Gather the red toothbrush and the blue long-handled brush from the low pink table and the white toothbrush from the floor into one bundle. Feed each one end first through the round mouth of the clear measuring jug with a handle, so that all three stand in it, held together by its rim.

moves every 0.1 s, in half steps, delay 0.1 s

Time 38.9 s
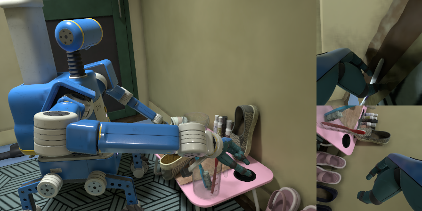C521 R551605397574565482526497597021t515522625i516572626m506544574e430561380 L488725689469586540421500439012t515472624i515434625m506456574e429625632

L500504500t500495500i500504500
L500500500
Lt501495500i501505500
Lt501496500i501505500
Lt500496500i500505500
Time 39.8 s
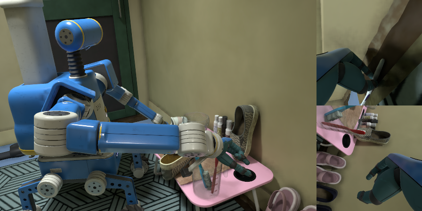C521 R551605397574565482526497597021t515522625i516572626m506544574e430561380 L488725689470587540421500439000t515464624i516443626m506456574e428624632

Lt500498499i500504498
L498498500t501494497i501508496m500500498
L498490500t501492497i501508496m500500497
L497466504t501495498i501504498m500500497
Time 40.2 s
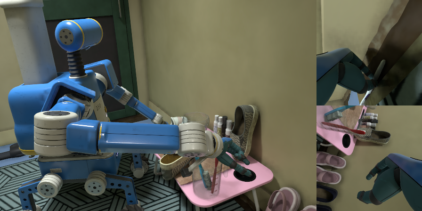C521 R551605397574565482526497597021t515522625i516572626m506544574e430561380 L488724689470587540421500439000t515463624i516446625m506456573e428624633

L497448508m500500497
L495444507m500500497
L495454505m500500497
L495474503
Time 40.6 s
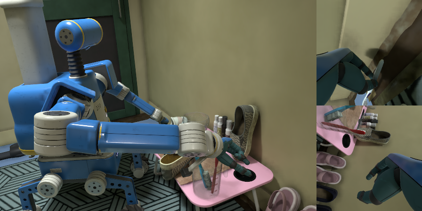C521 R551605397574565482526497597021t515522625i516572626m506544574e430561380 L487714690470587540421500439000t515463624i517445625m506456569e424617638

Lm500500497
hold
hold
hold
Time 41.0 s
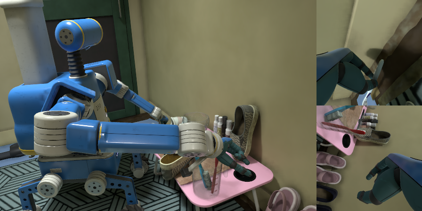C521 R551605397574565482526497597021t515522625i516572626m506544574e430561380 L487712690470587540421500439000t515463624i517445625m506456567e422614640

hold
hold
L500502500
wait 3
L500496498496502501500
L499484494489506502500
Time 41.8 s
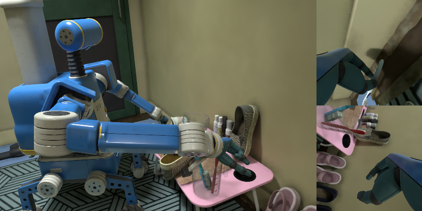C521 R551605397574565482526497597021t515522625i516572626m506544574e430561380 L487712690470587540421500439000t515463624i517445625m506456566e422614640

L497456479481510503500e485436530
Re502494502 L494432463475514504500e478406537
L495412444473516506500t501495499
L496408433473516506500t501493498i501506498m500499499
